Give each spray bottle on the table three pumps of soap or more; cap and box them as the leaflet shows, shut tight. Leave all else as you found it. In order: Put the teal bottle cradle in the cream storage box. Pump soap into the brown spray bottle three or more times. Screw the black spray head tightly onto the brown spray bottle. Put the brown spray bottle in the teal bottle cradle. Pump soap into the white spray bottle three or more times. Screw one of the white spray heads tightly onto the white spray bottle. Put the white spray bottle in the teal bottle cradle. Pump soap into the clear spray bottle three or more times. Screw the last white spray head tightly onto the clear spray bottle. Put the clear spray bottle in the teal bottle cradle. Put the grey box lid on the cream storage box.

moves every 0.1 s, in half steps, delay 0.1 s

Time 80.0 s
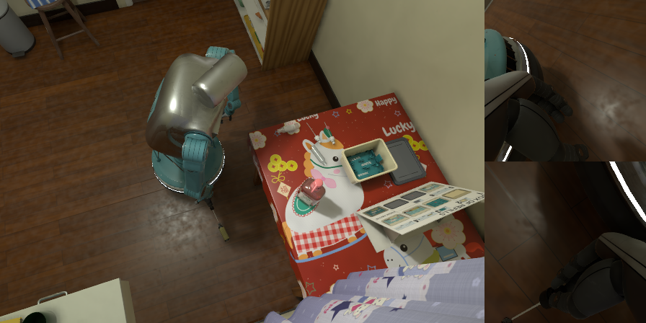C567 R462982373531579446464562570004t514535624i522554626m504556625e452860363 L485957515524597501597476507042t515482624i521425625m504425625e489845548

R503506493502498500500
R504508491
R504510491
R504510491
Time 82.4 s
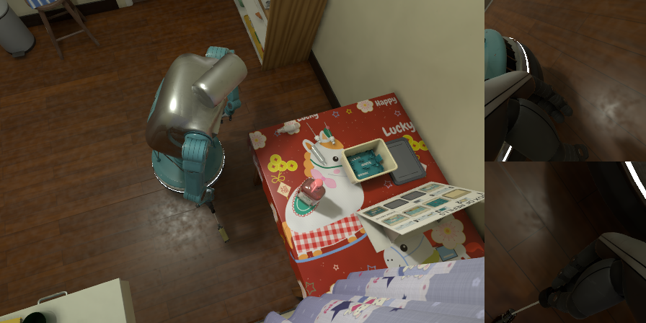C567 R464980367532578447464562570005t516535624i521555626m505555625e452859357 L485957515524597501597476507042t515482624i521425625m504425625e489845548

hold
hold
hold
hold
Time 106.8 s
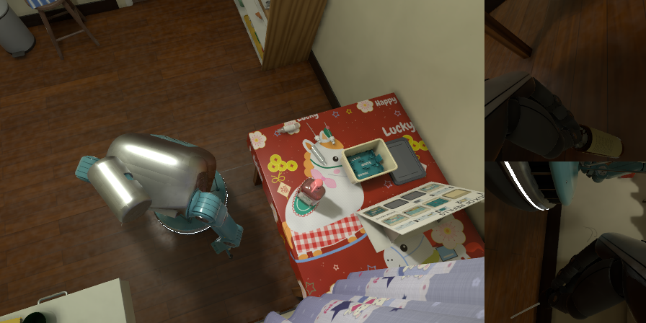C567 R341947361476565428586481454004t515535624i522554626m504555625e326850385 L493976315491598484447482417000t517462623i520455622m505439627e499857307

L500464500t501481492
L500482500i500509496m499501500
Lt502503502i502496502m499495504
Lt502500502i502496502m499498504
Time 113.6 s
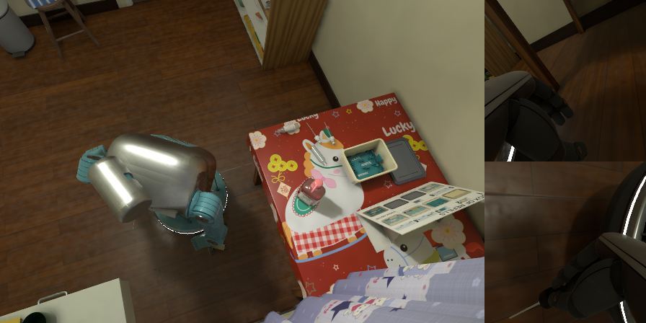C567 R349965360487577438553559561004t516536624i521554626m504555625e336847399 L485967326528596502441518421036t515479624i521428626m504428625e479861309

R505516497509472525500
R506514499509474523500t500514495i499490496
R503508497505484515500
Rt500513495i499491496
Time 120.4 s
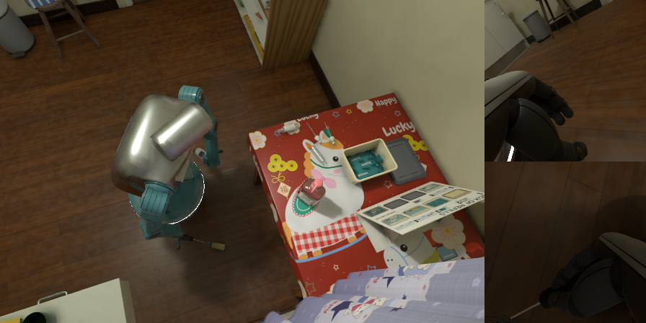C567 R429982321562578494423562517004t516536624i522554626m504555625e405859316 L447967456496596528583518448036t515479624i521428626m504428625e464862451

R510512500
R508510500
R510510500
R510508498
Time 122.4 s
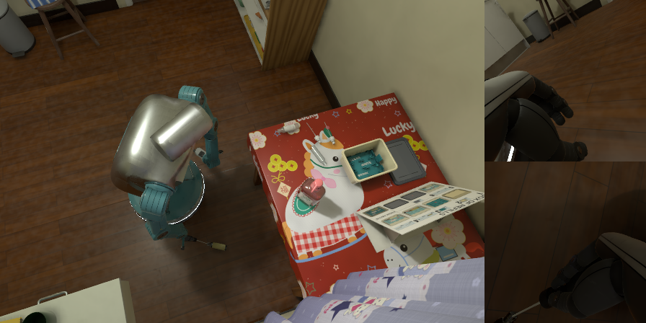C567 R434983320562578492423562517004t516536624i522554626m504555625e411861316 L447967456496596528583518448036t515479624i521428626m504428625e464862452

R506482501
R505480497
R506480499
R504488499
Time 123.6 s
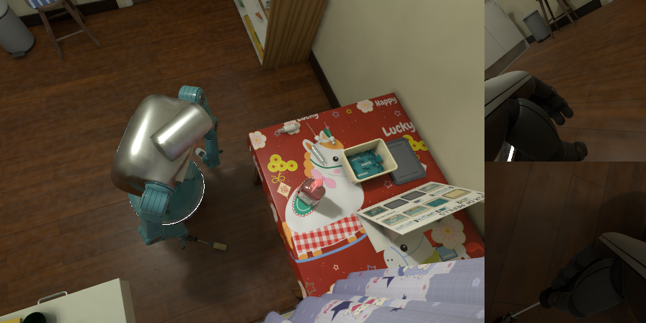C567 R436978320562578492423562517004t516536624i522554626m504555625e405858310 L447967456496596528583518448036t515479624i521428626m504428625e464862452

hold
hold
hold
hold
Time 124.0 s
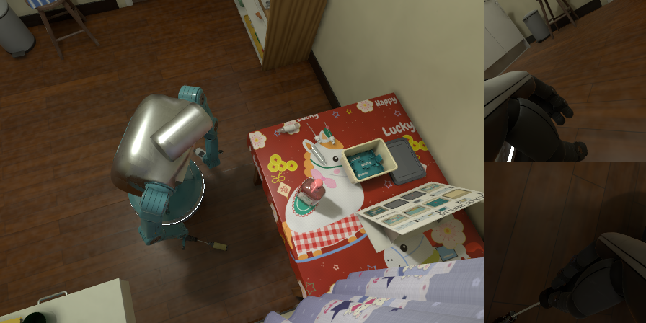C567 R436978320562578492423562517004t516536624i522554626m504555625e405858310 L447967456496596528583518448036t515479624i521428626m504428625e464862452

hold
hold
hold
hold
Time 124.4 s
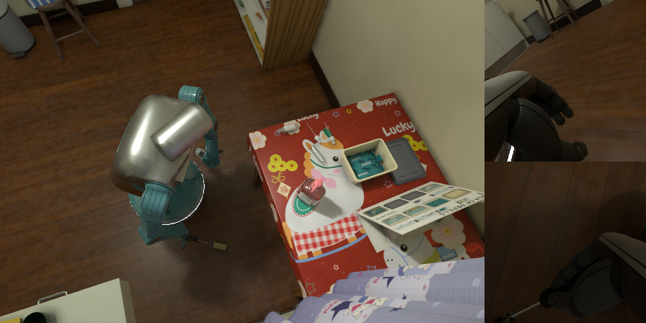C567 R436978320562578492423562517004t516536624i522554626m504555625e405858310 L447967456496596528583518448036t515479624i521428626m504428625e464862452

hold
R504496499
R508494498498498498500
R510490498498496498500
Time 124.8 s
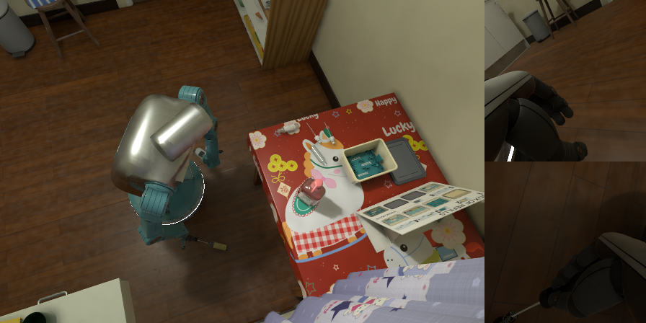C567 R436978320562578492423562517004t516536624i522554626m504555625e405858310 L447967456496596528583518448036t515479624i521428626m504428625e464862452

R510486498496494501500
R514482497492494502500e485494499
R516478499490492500500e486496501
R518478498490490500500e491496498
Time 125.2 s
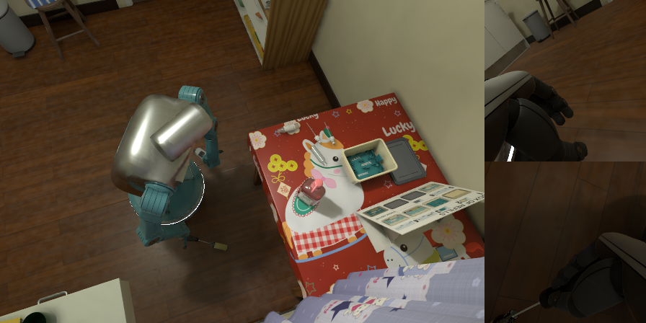C567 R439975319562578492423562511004t516536624i522554626m504555625e403857309 L447967456496596528583518448036t515479624i521428626m504428625e464862452

R518480496490490502500e497496495
R520482496490490502500e500500498
R523484495490490502500e504502499
R527484494489488504500
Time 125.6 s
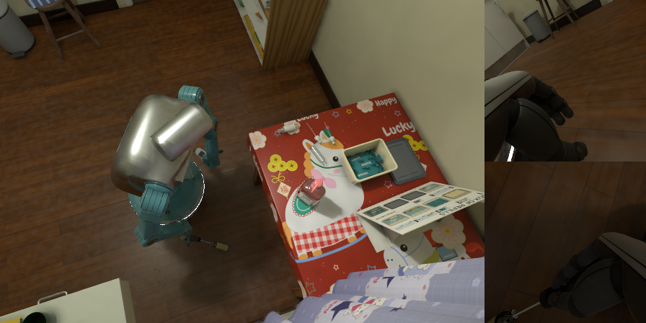C567 R442971318561578491421562501004t516536624i522554626m504555625e402857308 L447967456496596528583518448036t515479624i521428626m504428625e464861451

R529484494487486507500
R536484494488486511500
R541482493489486515500
R545480492490484519500
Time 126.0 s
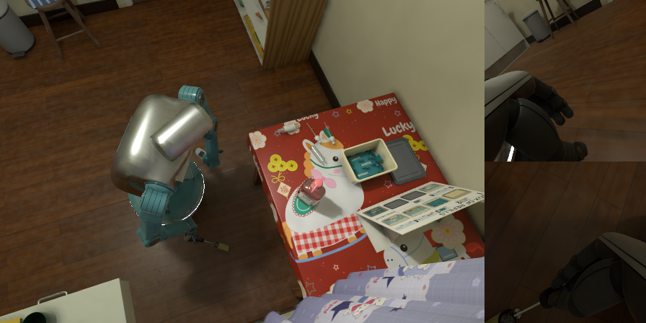C567 R449967317558581490419557489004t516536624i522554626m504555625e405858308 L447967456496596528583518448036t515479624i521428626m504428625e464862451

R543482493492486518500
R530488496495490513500t500515495
Rt500514495m501494497
hold
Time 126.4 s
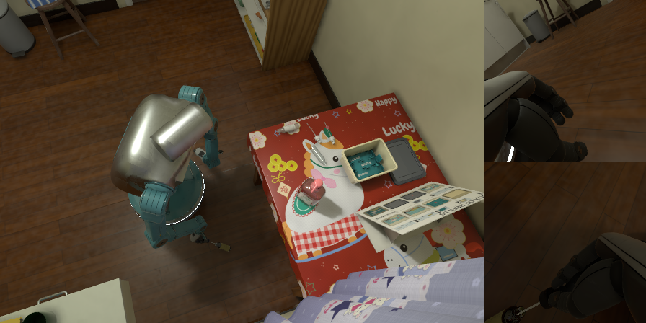C567 R456964316549586490414546477004t516536624i522554626m504555625e413859307 L447967456496596528583519448036t515479624i521428626m504428625e464862452

hold
hold
hold
hold
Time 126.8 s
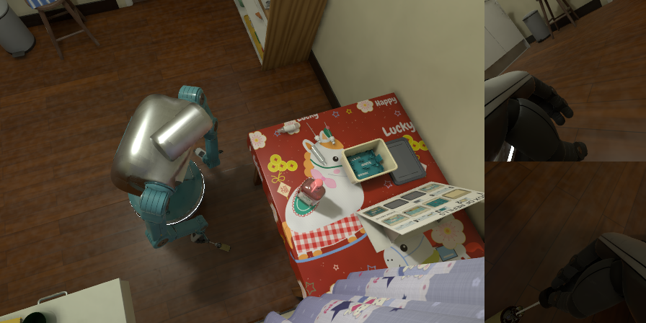C567 R457964316549587490414546477004t515536624i522555626m505556625e413859307 L447967456496596528583518448036t515479624i521428626m504428625e464862452

hold
hold
hold
hold
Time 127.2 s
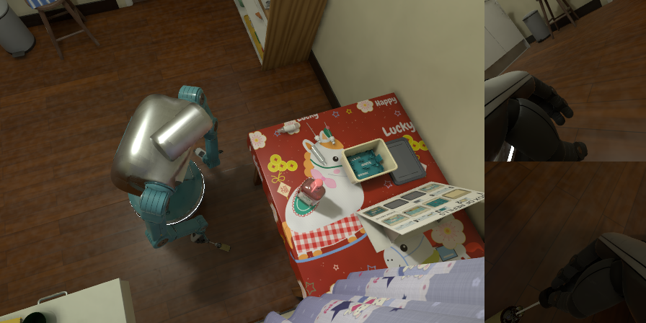C567 R456964316549587490414546477004t515536624i522555626m505556625e413859307 L447967456496596528583518448036t515479624i521428626m504428625e464862452

hold
hold
hold
hold
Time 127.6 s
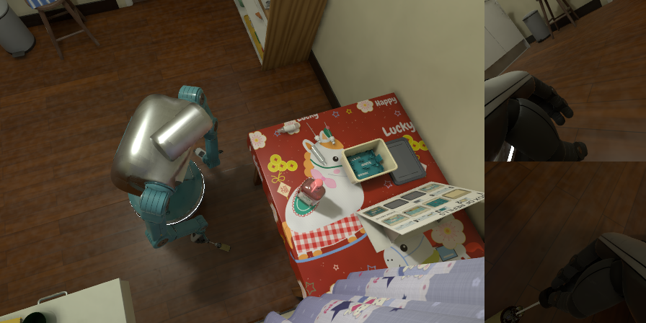C567 R456964316549587490414546477004t515536624i522555626m505556625e413859307 L447967456496596528583518448036t515479624i521428626m504428625e464862452

hold
hold
hold
hold
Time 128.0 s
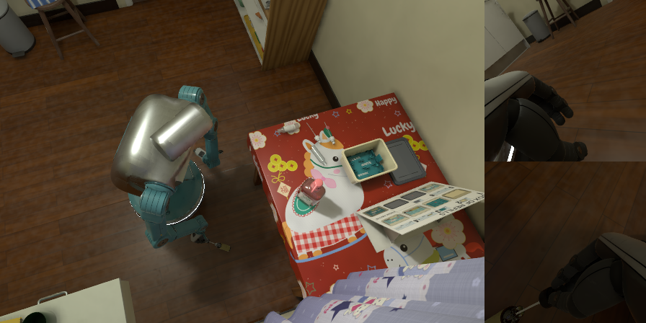C567 R456964316549587490414546477004t515536624i522555626m505556625e413859307 L447967456496596528583518448036t515479624i521428626m504428625e464862452

R504498499
R522490495498494509500
R541482491493486516500
R551478491492482518500t501514495i498490496m500493497
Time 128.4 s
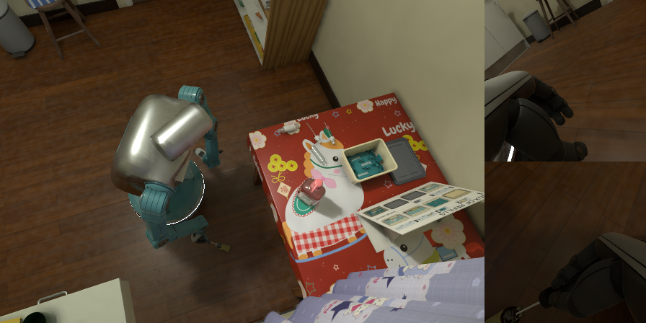C567 R458963315547588490413544475004t515536624i522555626m505556625e414859307 L447967456496596528583518448036t515479624i521428626m504428625e464862452

R547478492492482518500i498491497
R541482491493484516500e554500495
R535484492495486513500e555496490
R533488493495488513500e551494491
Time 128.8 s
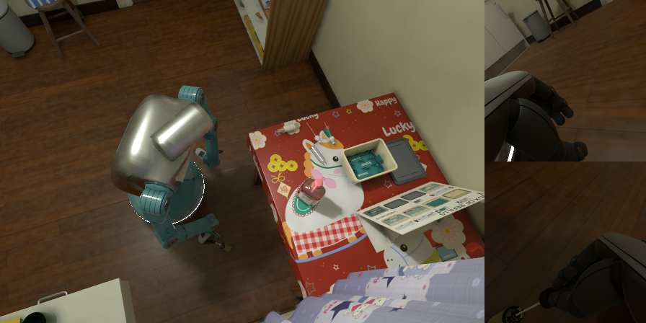C567 R467959314537592491413531462004t516536624i521555626m504556625e425860307 L447967456496596528583518448036t515479624i521428626m504428625e464862452

R532488495496488511500e545496499
R530490496496488511500e543494501
R529490494496488511500e543492501
R529492494498488511500e541494501
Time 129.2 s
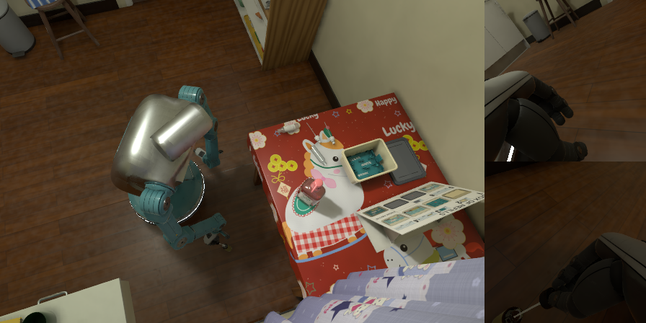C567 R474956312530595491414522453004t516536624i521555626m504556625e435859306 L447967456496596528583518448036t515479624i521428626m504428625e464861451

R527492494498490511500e538494504
R525494495498490509500e534494507
R524496497498490509500e531494510
R520496498497490507500t500513495i500490496e532492507
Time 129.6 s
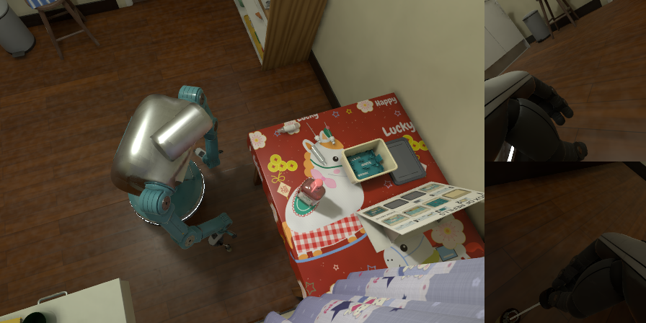C567 R479955311523597491417515446004t516536624i521555626m504556625e443857307 L447967456496596528583519448036t515479624i521428626m504428625e464862452

R518496496497492507500e533488501
R516496497499494504500e531488500
R512498497501496504500e527490500
R510498498501496504500e521492502
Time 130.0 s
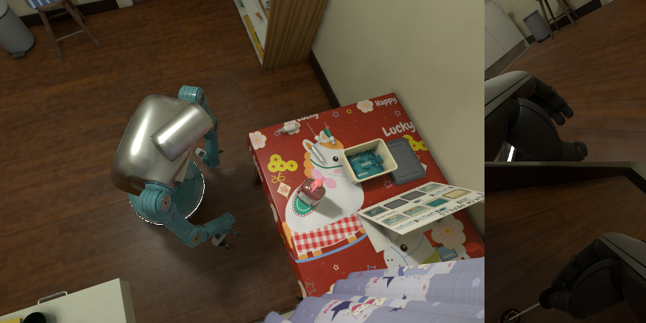C567 R483954310520598491420510441004t515536624i522554626m504555625e450855307 L447967456496596528583519448036t515479624i521428626m504428625e464862452

R508498498e516494501
Re508498500
hold
hold
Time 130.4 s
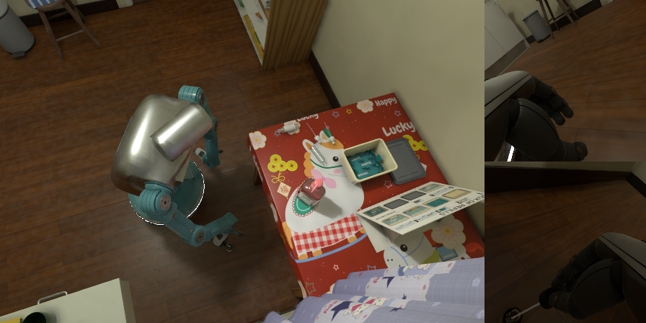C567 R485954310518598491421509440004t515536624i522554626m504555625e453854307 L447967456496596528583519448036t515479624i521428626m504428625e464861451

hold
hold
hold
hold
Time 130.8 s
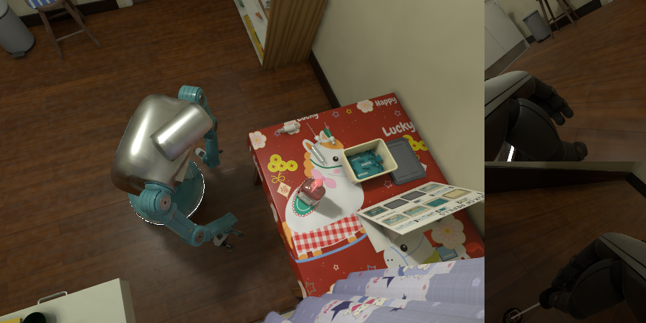C567 R484954310518598491421509440004t515536624i522554626m504555625e453854307 L447967456496596528583518448036t515479624i521428626m504428625e464861451

hold
hold
hold
hold
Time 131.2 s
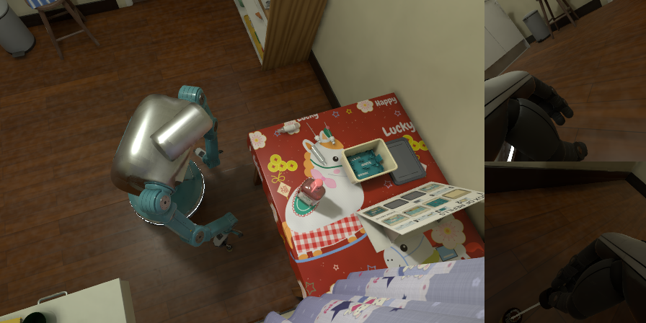C567 R484954310518598491421509440004t515536624i522554626m504555625e453854307 L447967456496596528583518448036t515479624i521428626m504428625e464861451

hold
hold
hold
hold
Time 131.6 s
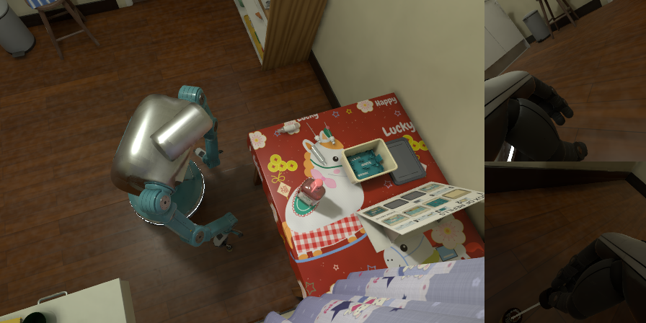C567 R484954310518598491421509440004t515536624i522554626m504555625e453854307 L447967456496596528583518448036t515479624i521428626m504428625e464861451

hold
hold
hold
R498494500
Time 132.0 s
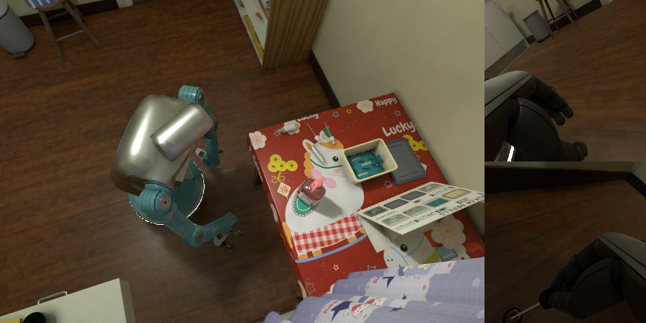C567 R484954310518598491421509440004t515536624i522554626m504555625e453854307 L447967456496596528583518448036t515479624i521428626m504428625e464861451

R496488501
R494484501
R494480501
R492474500
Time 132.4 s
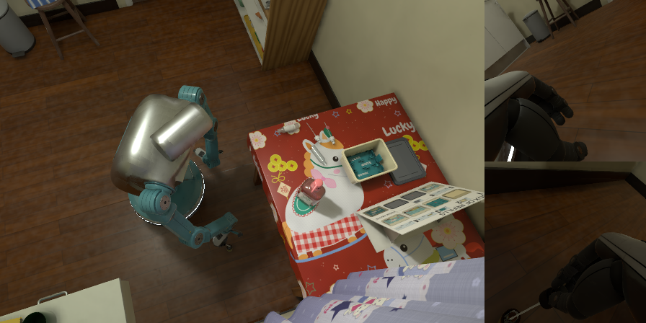C567 R484952310518598492421509440004t515536624i522554626m504555625e452854305 L447967456496596528583518448036t515479624i521428626m504428625e464861451

R490470502
R488464503
R485462505498502500500
R471478518489510494500t501514495m501493496
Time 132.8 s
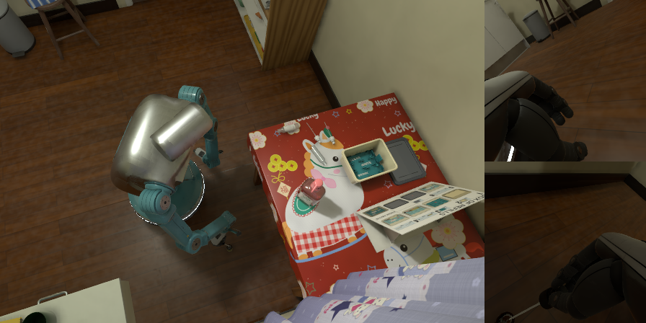C567 R482945310518598491421509440004t515536624i522554626m504555625e449852299 L447967456496596528583518448036t515479624i521428626m504428625e464861451

R458498534481518490500t501516495i498490496m501492496
R452510543477524487500t501518494i498489496
R452510543477526487500t501513496i499492497m500493497
R450510543477524487500
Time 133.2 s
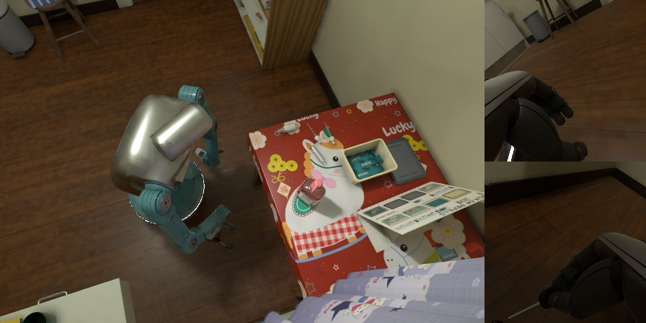C567 R474943316523595478415508448004t515536624i521554626m504555625e445855302 L447967456496596528583518448036t515479624i521428626m504428625e464861451

R450510543477524487500
R452512543475524487500
R452512543475524487500
R452510545476524485500
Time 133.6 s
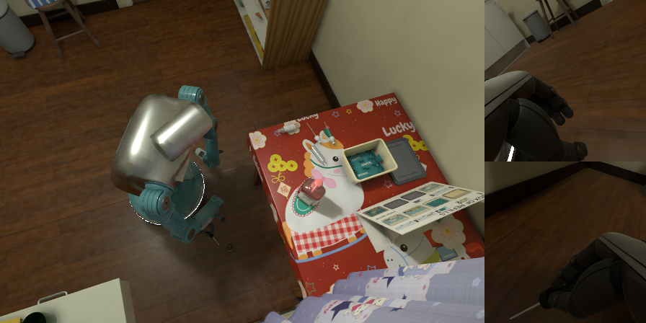C567 R464945324526587458408509462004t516536624i521554626m504555625e441859313 L447967456496596528583518448036t515479624i521428626m504428625e464861451

R455508540479524486500
R473506524486516493500
R490502508495506497500
hold
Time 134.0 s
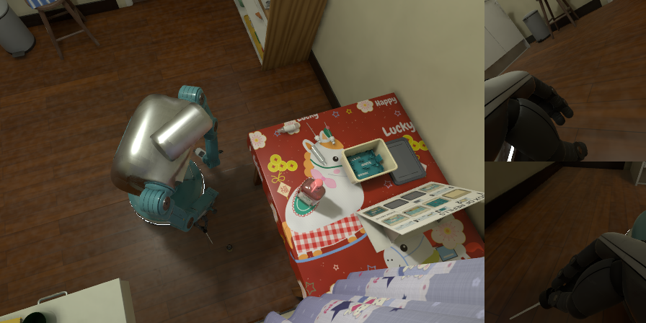C567 R456946331525577441404513476004t516536624i521554626m504555625e439861326 L447967456496596528583518448036t515479624i521428626m504428625e464861451

R500500500
hold
B500501497
B499502488
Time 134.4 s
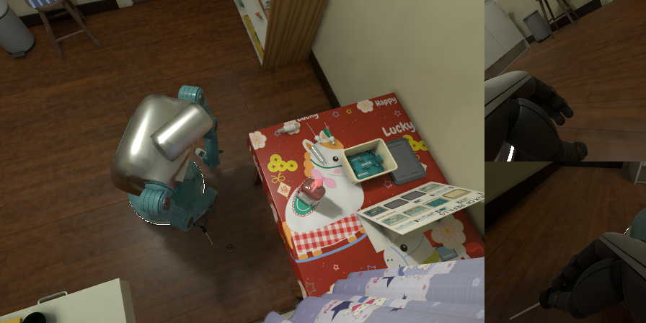C567 R455947331525577441404513476004t516536624i521554626m504555625e439861326 L447967456496596528583518448036t515479624i521428626m504428625e464861451

B498504476
B497506463
B496508451
B496509442
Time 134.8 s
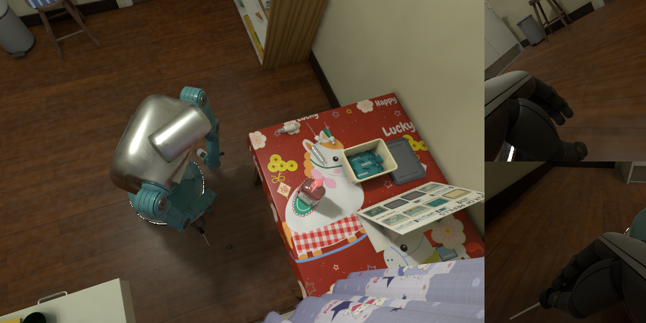C567 R450947329521577440402513482004t516536624i521554626m504555625e434861325 L450967454498596528580519442036t515479624i521428626m504428625e467861448

B496510435
B495512429
B494512426
B495512425
